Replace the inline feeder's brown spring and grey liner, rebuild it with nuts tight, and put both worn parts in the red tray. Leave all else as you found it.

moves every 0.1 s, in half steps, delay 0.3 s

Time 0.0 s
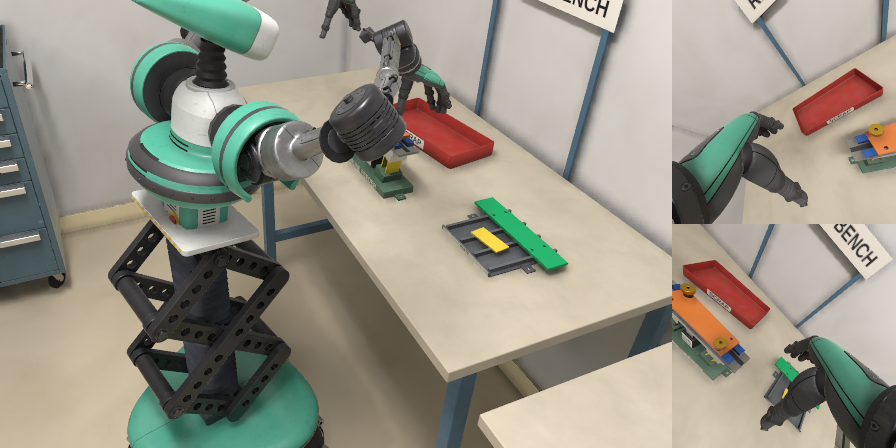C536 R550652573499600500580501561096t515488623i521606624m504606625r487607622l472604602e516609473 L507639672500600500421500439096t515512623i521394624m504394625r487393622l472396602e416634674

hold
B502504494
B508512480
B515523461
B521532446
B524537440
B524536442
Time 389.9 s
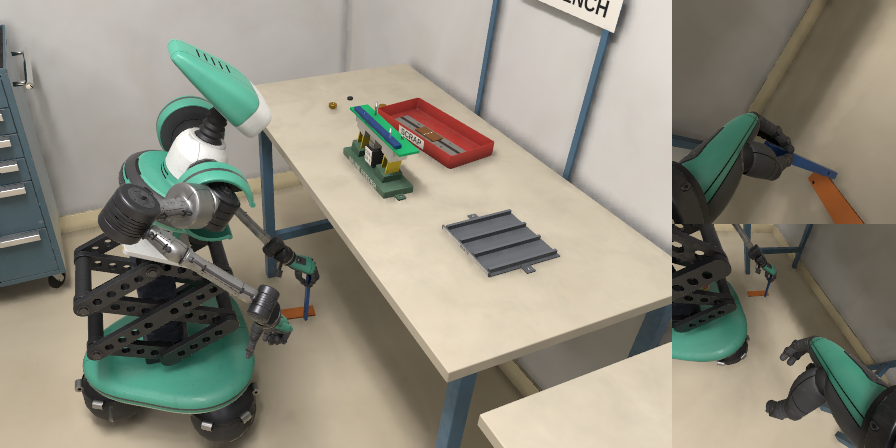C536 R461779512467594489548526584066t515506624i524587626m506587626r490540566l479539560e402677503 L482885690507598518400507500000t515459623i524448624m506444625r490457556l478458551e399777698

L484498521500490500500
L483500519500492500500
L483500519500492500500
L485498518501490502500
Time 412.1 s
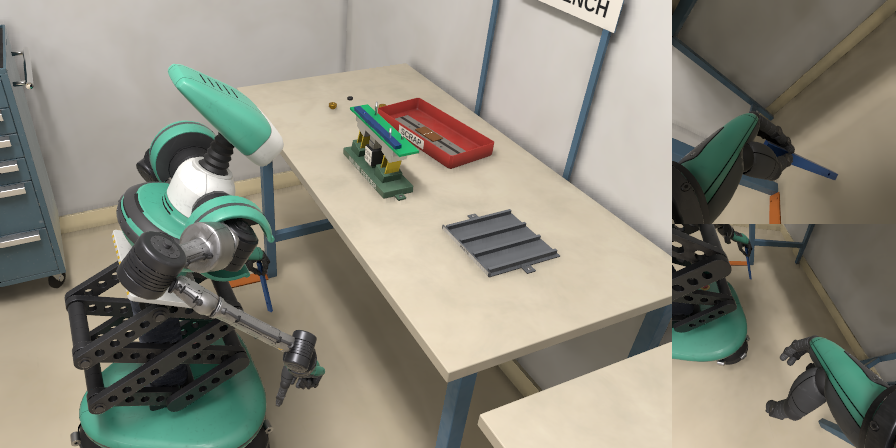C536 R480779479469594486539526588066t515506624i524587626m506587626r490540566l479539560e423677464 L440863680521596518412527461000t515459623i524448625m506443625r490457556l478458551e365752674

R500478500499500498500e554418512 L505474502501500497500e488482485
R499466498e508454486 L505462502e486472480
R499454498e478474470 L502452499e485462478
R499446496e474472469 L500442500e484454480
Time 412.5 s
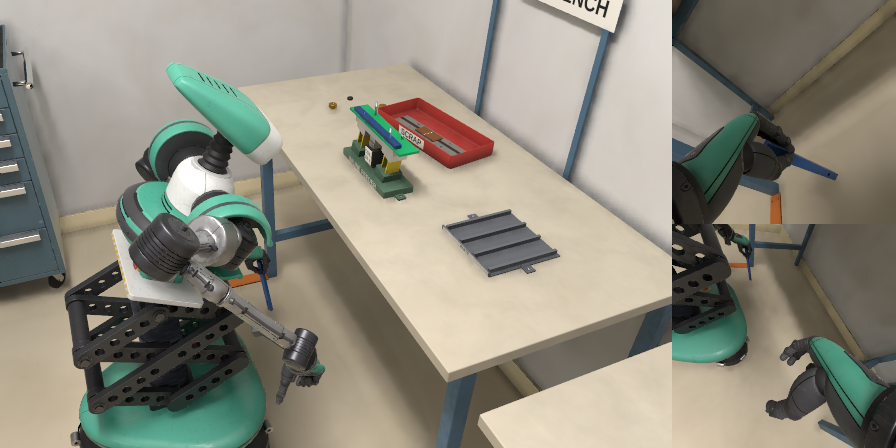C536 R481777479469594487539526588066t515506624i524587626m506587626r490540566l479539560e429669466 L441861680522596518412527461000t515459623i524448625m506443625r490457556l478458551e364751674

R500444500e475470473 L500442500500500500500e483452483
R500448500500500500500e483466476 L501448502e486456484
R500454500e489466476 L500454500e489462483
R500460500e495466476 L499460498e493464481
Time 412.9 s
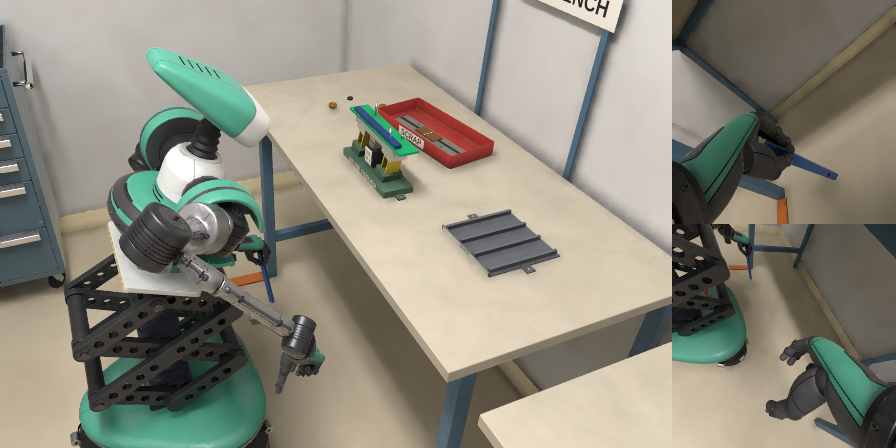C536 R480767478470594487539525588066t515506624i524587626m506587626r490540566l479539560e428661463 L442850680523596518412528461000t515459623i524448625m506443625r490457556l478458551e362744670

R500460500e495466476 L499458498e493464481
R500458500e494464479 L500456500e491462482
R500458500e495464481 L498456501e492462484
R500458500e496464482 L497458499e494462485
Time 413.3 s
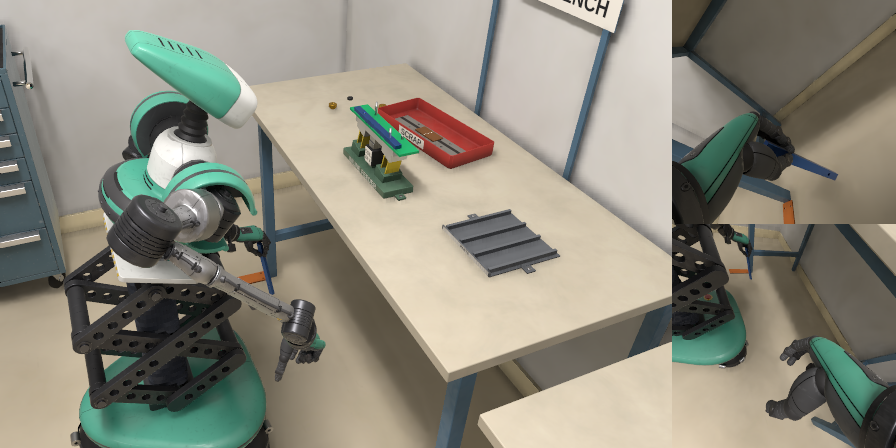C536 R481757479470594487539525588066t515506624i524587626m506587626r490540566l479539560e425654458 L442841680523596518413528461000t515459623i524448625m506443625r490457556l478458551e359735666

R500458500e496464482 L500458500e494464485
R500458500e496464482 L499458498e494464483
R500458500e496464484 L499458498e494462483
R499458498e498464484 L498458501e494462485
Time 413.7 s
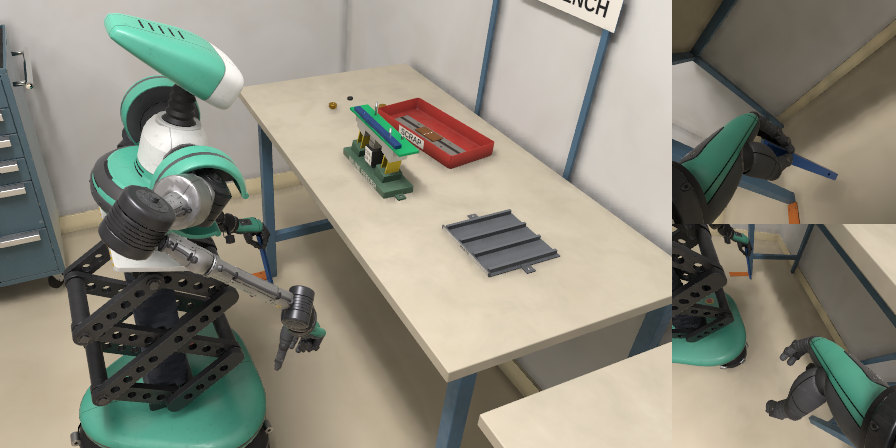C536 R481749479470594487539525588066t515506624i524587626m506587626r490540566l479539560e424646454 L442832681523596518413528461000t515459623i524448625m506443625r490457556l478458551e358727663

R499460498e499464485 L497460499e496464484
R500460500e499464485 L497460499e494464485
R500460500e500466487 L497460499e494464483
R500458500e500464487 L497460499e494464483
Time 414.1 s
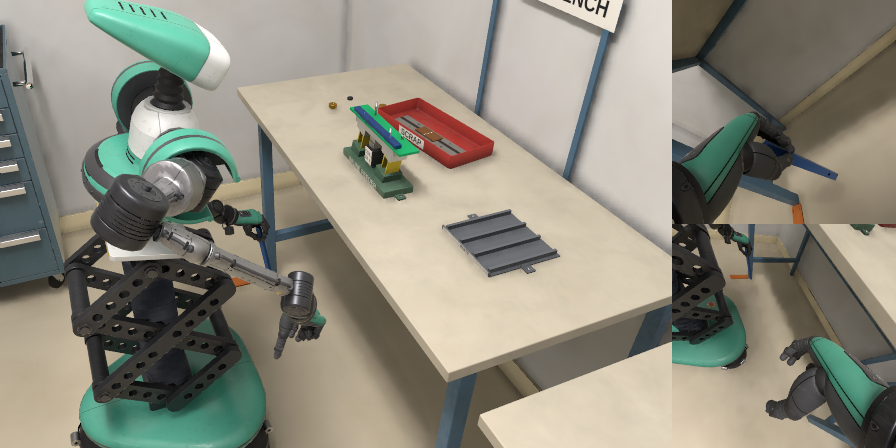C536 R481740479470594487539525588066t515506624i524587626m506587626r490540566l479539560e424639450 L442823680523596518413528461000t515459623i524448625m506443625r490457556l478458551e357720659

R500460500e502464489 L497460499501500502500e495464481
R500466500e506464487 L497466499499500503500e499468479
R500476500499500503500e509470488 L497476499e503474480
R500486500e508482493 L497488499e502488482
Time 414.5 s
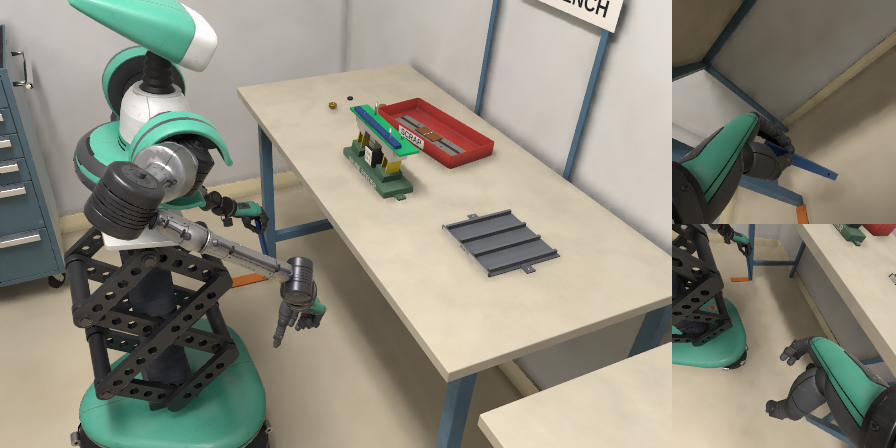C536 R481732479470594487539525588066t515506624i524587626m506587626r490540566l479539560e423632447 L441815680523596518412528461000t515459623i524448625m506443625r490457556l478458551e356712656

R500496500 Le498500488
hold
hold
hold
